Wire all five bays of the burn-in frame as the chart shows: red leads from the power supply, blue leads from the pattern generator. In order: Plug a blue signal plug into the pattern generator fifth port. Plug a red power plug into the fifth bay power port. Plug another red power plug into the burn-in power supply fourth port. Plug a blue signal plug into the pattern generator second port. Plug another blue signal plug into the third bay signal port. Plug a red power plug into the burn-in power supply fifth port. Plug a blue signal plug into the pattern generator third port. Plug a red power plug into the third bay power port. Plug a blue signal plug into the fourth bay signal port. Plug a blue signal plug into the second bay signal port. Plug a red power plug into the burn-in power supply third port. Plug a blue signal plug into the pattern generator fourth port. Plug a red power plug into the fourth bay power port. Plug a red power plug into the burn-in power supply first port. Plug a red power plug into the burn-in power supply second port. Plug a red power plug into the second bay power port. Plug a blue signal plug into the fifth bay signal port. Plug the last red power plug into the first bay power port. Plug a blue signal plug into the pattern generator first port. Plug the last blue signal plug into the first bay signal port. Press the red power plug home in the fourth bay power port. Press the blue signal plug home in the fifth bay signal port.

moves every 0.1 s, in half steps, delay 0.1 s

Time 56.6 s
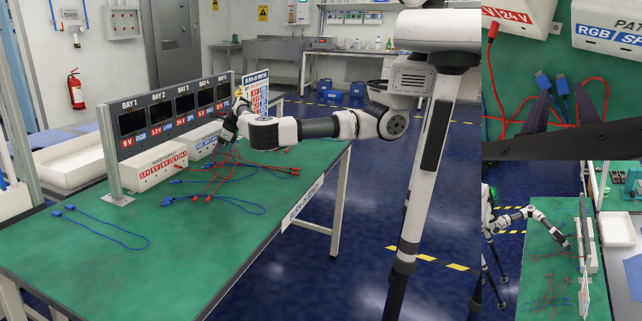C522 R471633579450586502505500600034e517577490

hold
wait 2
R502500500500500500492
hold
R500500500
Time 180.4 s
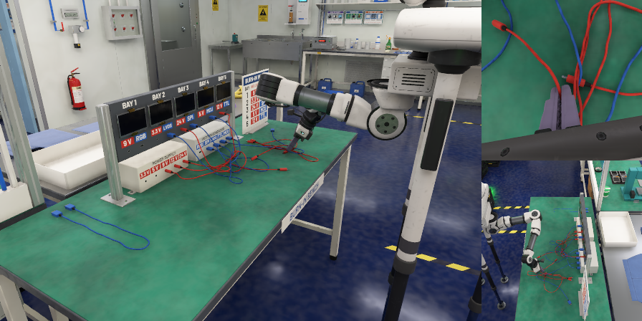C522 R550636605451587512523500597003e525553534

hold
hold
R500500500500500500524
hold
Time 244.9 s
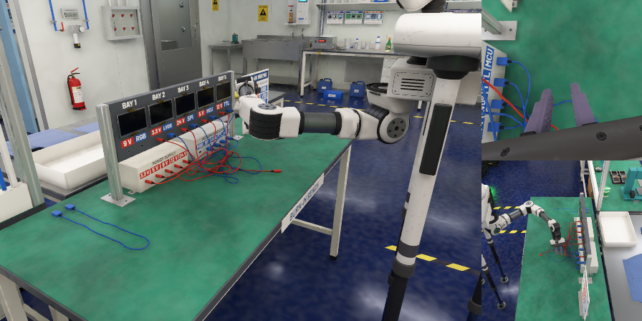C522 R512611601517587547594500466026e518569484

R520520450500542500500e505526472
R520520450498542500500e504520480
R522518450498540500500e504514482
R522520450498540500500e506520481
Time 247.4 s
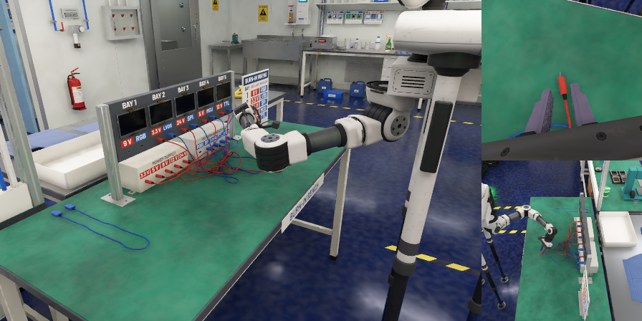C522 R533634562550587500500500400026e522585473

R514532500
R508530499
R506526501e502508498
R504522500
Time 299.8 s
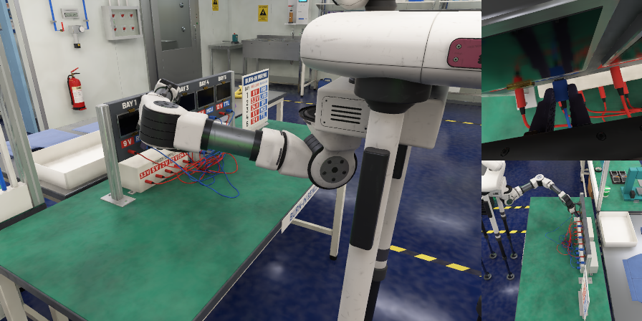C522 R417603531457587524551502586019e459550428

hold
R487500506
R494500501
R500500498e501492490
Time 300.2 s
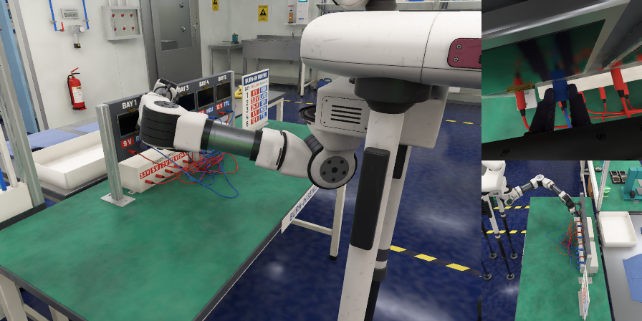C522 R417603531457587524551502586019e459550429

R502500498
hold
hold
R502500498500500500515
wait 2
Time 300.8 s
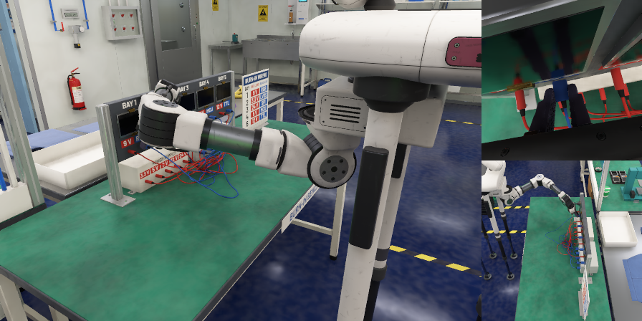C522 R417603531455586525551501586019e459549427

hold
hold
hold
hold
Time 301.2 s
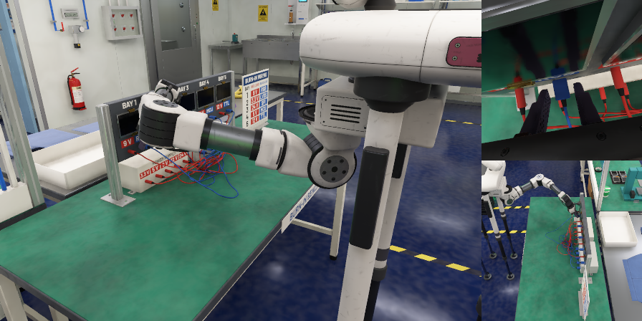C522 R417603530456586525551501586034e459549427

hold
R509486495500500500492
R522472489500500498500
R543456475
R563454464500500498500e512466455
R582466454e515464445
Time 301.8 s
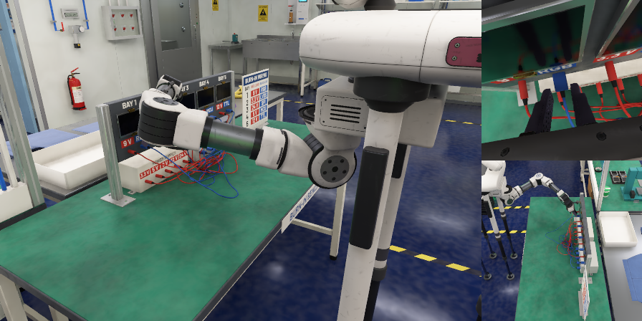C522 R423597527456586525551501586026e461545422

R587484448500500498500e515472441
R574496457e513480457
R550498472
R526498487
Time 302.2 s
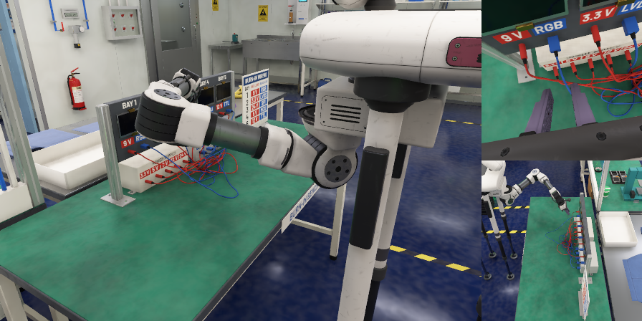C522 R438594518457586525551500586026e463540413

hold
hold
hold
B500499500
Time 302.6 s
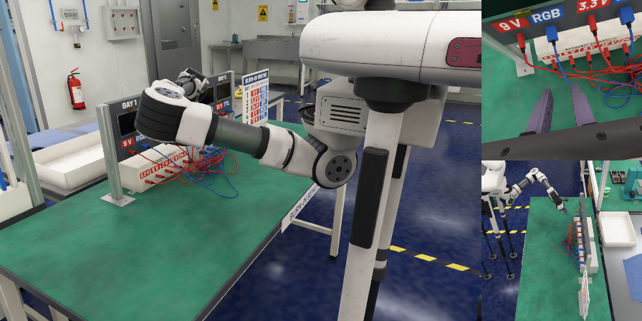C522 R440594517457587525551500586026e463540412

B500495500
B500490500
B499485499
B499480499
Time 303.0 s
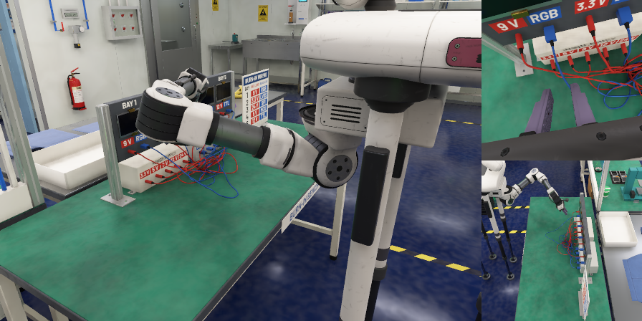C522 R441594519457587525551500586026e465540415

B499476499
B500471499
B499467499
B499463499
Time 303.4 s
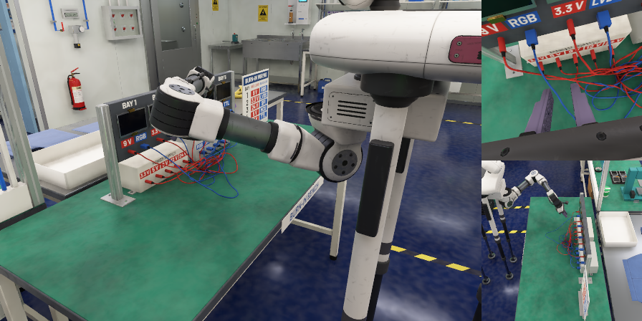C522 R447594528457587525551500586026e471540425

B499460499
B499457498
B498455498
B498454498
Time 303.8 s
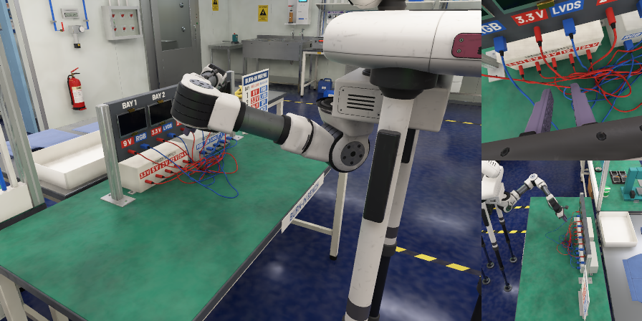C522 R456594543457587526551500586026e480540440

B499453499
B499453499
B499453499
B498454498
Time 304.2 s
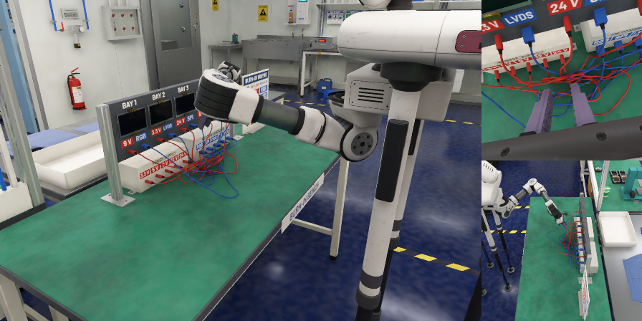C522 R467594559457587526552500586026e491540456

B498455498
B499458498
B499460499
B499464499
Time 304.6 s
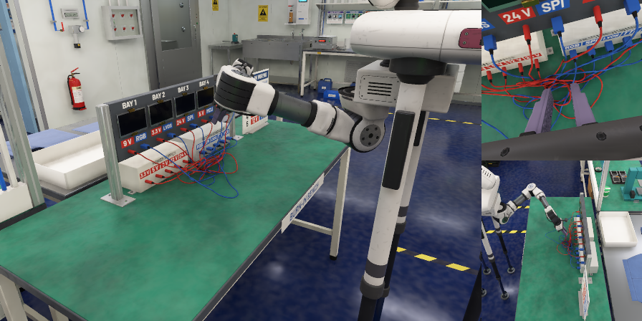C522 R478594574457587526552500585026e500540471

B499467499
B499471499
B499475499
B499480499
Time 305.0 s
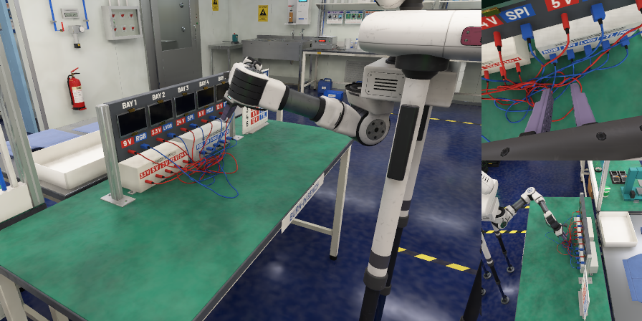C522 R485594586457587526552500585026e507540481

B500485499
B500491500
B500496500
hold
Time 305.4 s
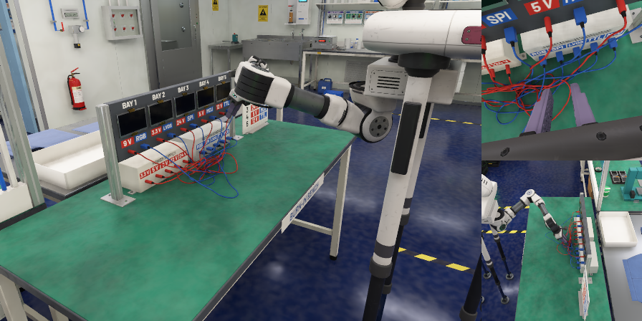C522 R488594590457587526552500585026e509540485

hold
R487494506
R470486516
R444476529500498500500
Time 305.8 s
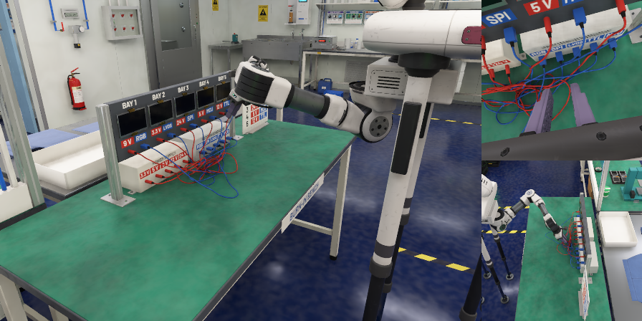C522 R486593591457587526552500585026e509540486

R427472537500496500500e495500542
R427484537e495504544
R439500533e493512537
R450520526e492520529
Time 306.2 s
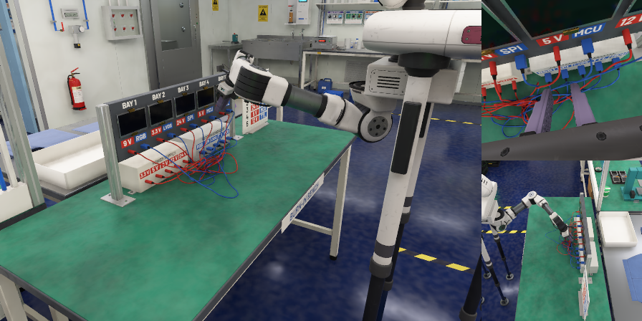C522 R473589598457587525551500586026e508542494

R459530523e493522525
R467534518e494520519
R476528515
R487516508
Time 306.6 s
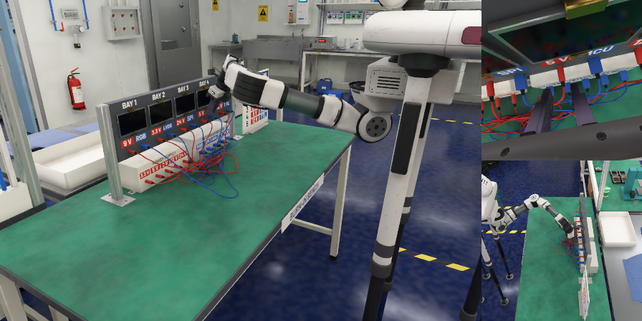C522 R466595602457587525551500586026e507546499

hold
R500500500
hold
hold
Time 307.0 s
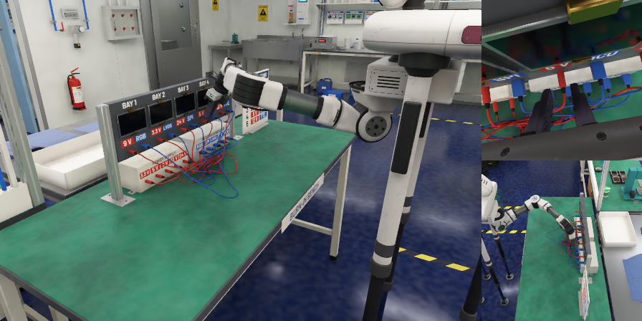C522 R465596603457587525551500586026e506546499

R491510505
R485520510502502500500
R480530514502504500500
R480532512500504500500
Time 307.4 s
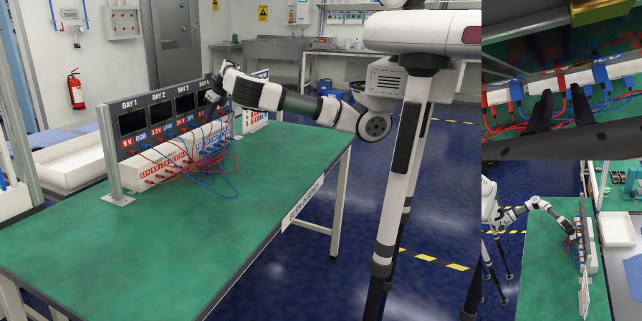C522 R463599604457587526552500586026e506548500

R483526510
R489520507500502500500
R496510503
R498504502
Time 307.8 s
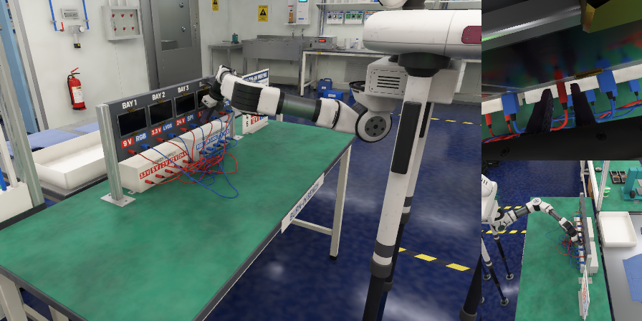C522 R460604606458587527553500585026e505552502

hold
R500500500500500500474
hold
hold
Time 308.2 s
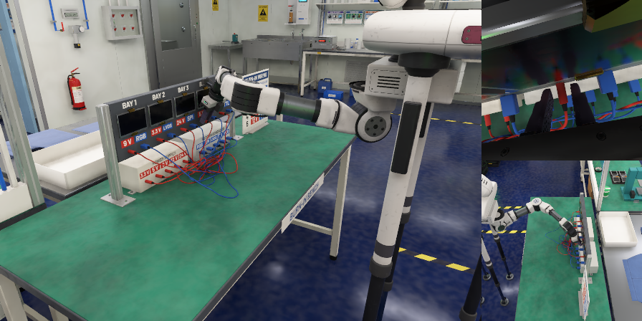C522 R460604606458587527553500585018e505552502

hold
hold
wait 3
R500498500496494498500
R500498500493490493500
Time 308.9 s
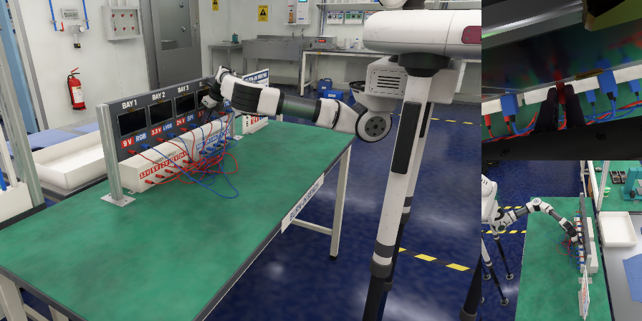C522 R460604606458587526553500585011e505552503

R496498501493490493500
R491498505
R489500507
R487500506
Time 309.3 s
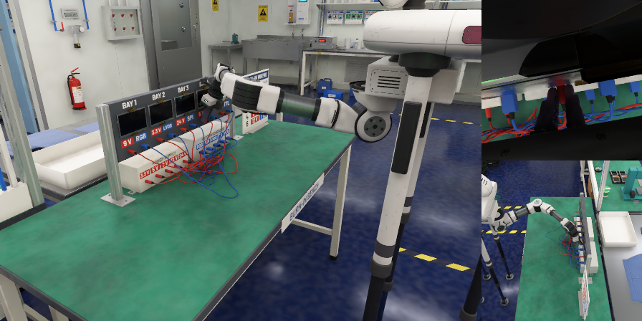C522 R460604606461590521549501587011e506552507

R487500506
hold
R494500501e500494496
R500500498e501490488
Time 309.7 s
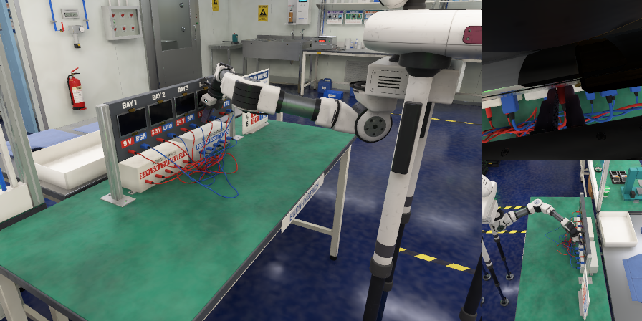C522 R460604606461590521549501587011e506552507

R502500496
hold
hold
R500500498500500500515
hold
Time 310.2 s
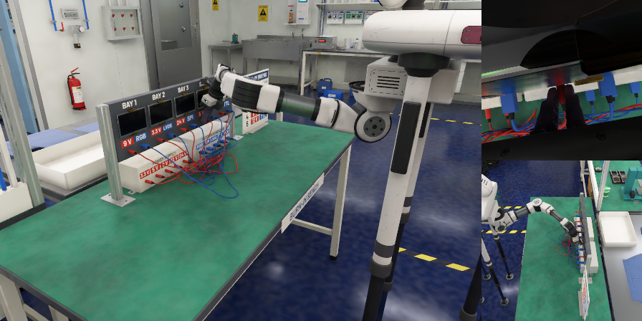C522 R460604606460589522549501587011e506551506

hold
hold
R502500500
hold
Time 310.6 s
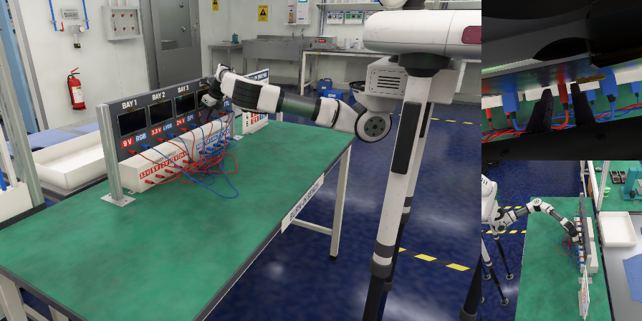C522 R460604606460589522549501587026e506551506

hold
hold
R509486495500500502508
R521470493501500504500
R542450499505500505500
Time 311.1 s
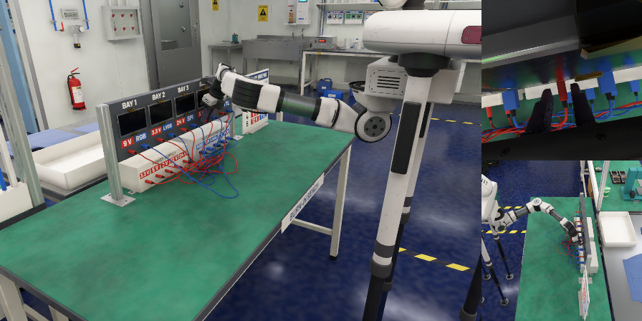C522 R462601605459588522549501587026e506549504

R561442516505500505500e509466495
R575452548504502502500e512466530
R579468576e514474564
R579482591e518482585
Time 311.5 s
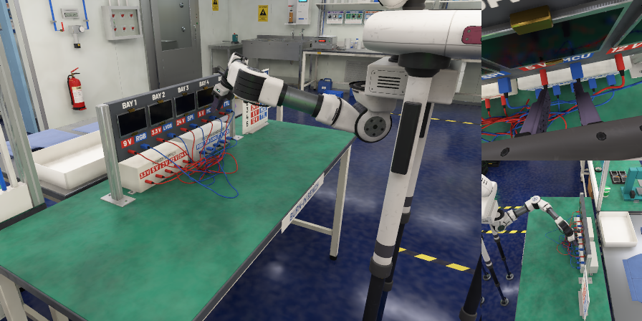C522 R475592613457587525550500587034e508543509

R577480592
R577480592500502500500
R573482590e529494588
R558494584e530498582
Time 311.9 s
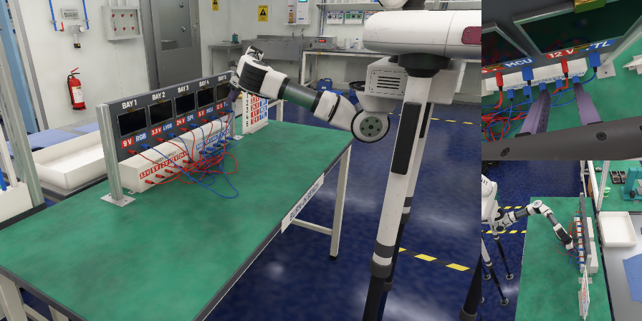C522 R490588631457587525550500586034e513541527

R537506573e527506572
R505524553
R483534536
R471538523
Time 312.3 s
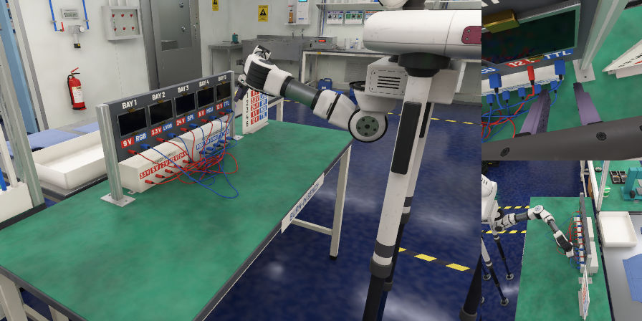C522 R493591643457587525550500587034e517544538

R476530517
R485518508
R494506503
hold
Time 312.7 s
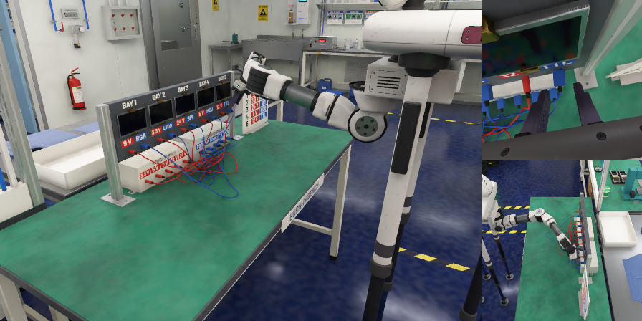C522 R490596645457587525550500586034e517548541

hold
hold
R496506501500504500500
R489512505500508500500
R479524507500514500500
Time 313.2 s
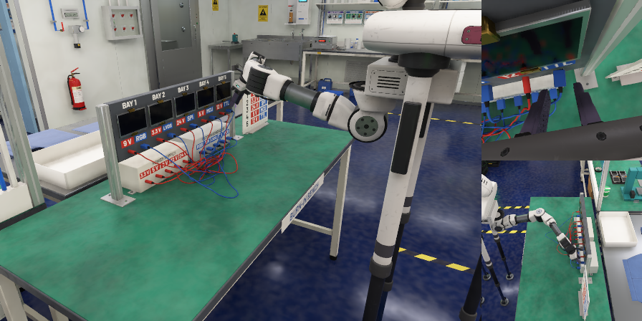C522 R489596645457587526552500586034e516548540

R474530511500516500500
R477528509502514500500
R485520508502510500500
R489516505e500502504
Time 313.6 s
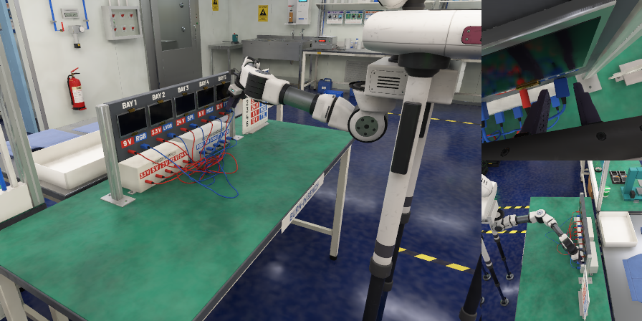C522 R485601647460587530559500581034e515552540

R493512505e501502504
R498508504e501500504
hold
R500500500
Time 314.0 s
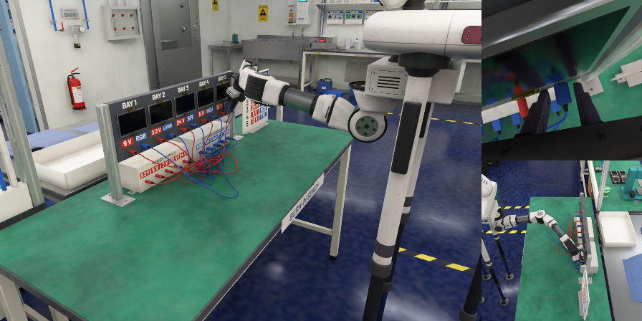C522 R484604648461587531561500579034e515553540

R500500500500500500476
hold
R500500500
hold
hold
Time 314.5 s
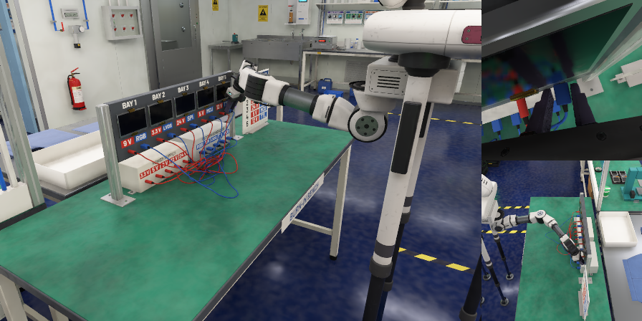C522 R484604648461587531561499579020e515553540

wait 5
R498498498
hold
hold
R492500503498484502500
R487502506498470504500
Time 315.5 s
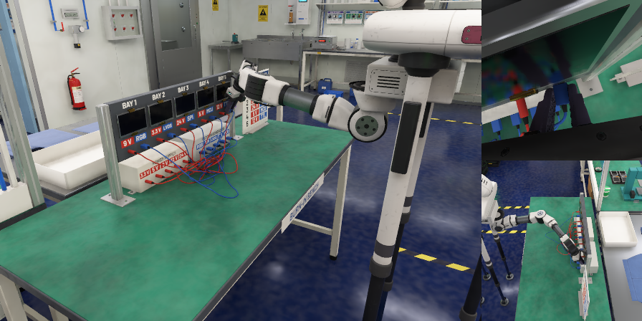C522 R484604648460587529559500581019e516553541

R483504508498474504500
R479504507
R475504507502496502500
R473504509
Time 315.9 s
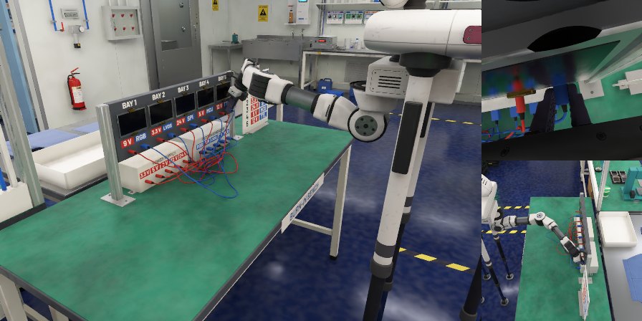C522 R484604649457588523550502587019e519553546

hold
hold
R481504506
R488504500
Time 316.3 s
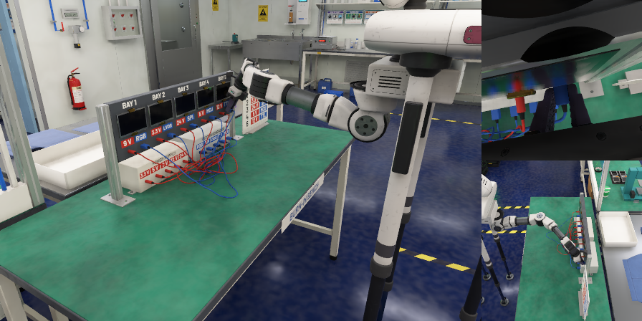C522 R484604649457588522550502587019e519553546

hold
R488504500
R488504500
hold
hold
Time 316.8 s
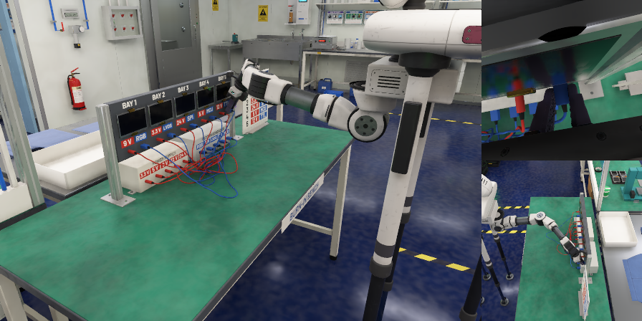C522 R484604649456587524550501587019e518553545

R494502499
R498500498
R500500498
hold
hold
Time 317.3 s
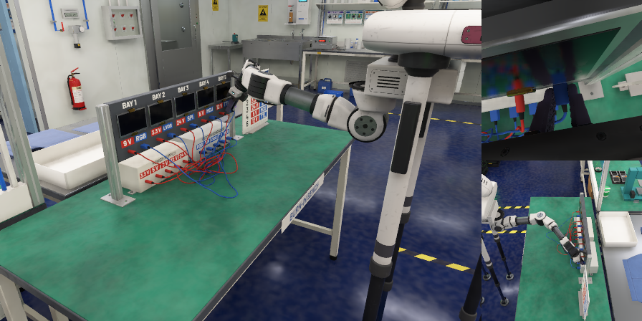C522 R484604649455586524549501587019e518553545

R498500498500498500515
hold
hold
hold
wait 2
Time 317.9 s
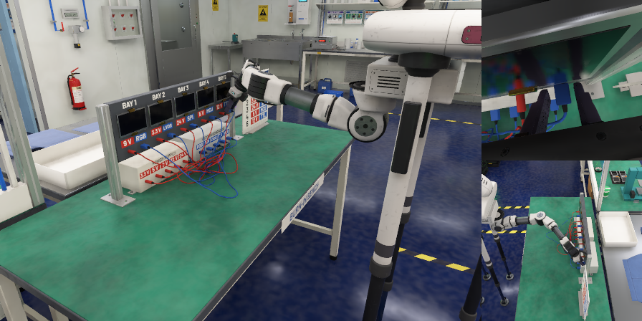C522 R483604648455586524549501587034e518553545

hold
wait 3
R511486495500500500526
R524474489
R544460473502502498500e490466468
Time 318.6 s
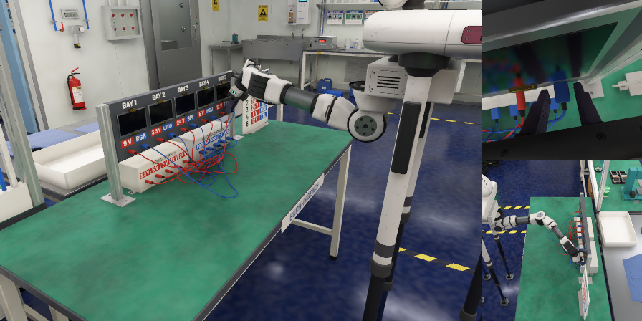C522 R486601648455586524549501587034e518551544

R560460457e486458454
R574478441e481462441
R581504430e479476439
R582524422498502498500e478486435
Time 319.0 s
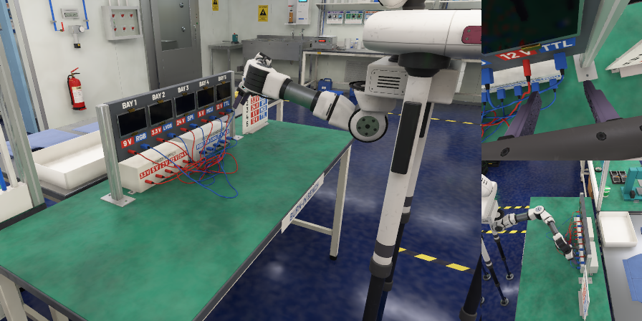C522 R499597637456586525549500587060e514544533

R583526420e481486439
R583526420e487486446
R584528422500502500500e490488452
R583528420e491492457
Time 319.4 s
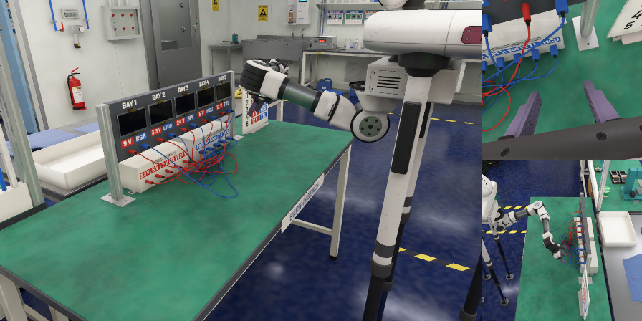C522 R515602621456586526550500586060e511542522

R583526420498502498500e487512462
R580526421498502498500e484530470
R576526427
R560520443
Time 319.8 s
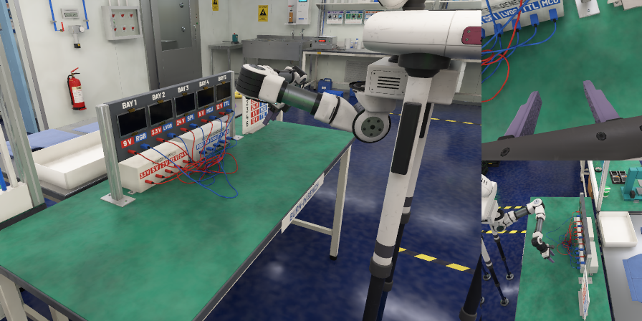C522 R531607606457586527552499586060e508545515

R541514461
R523508481
hold
R500500500498502500500
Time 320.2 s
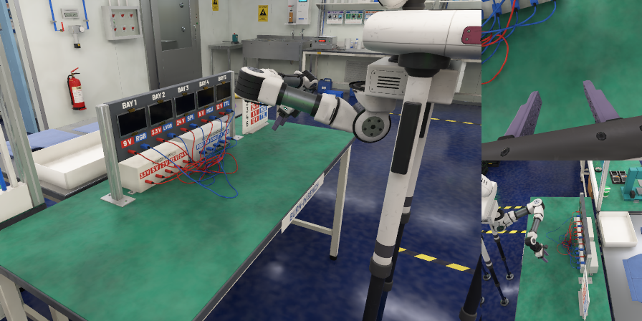C522 R537608601457586526552500586060e508546514

hold
R500500500
hold
hold
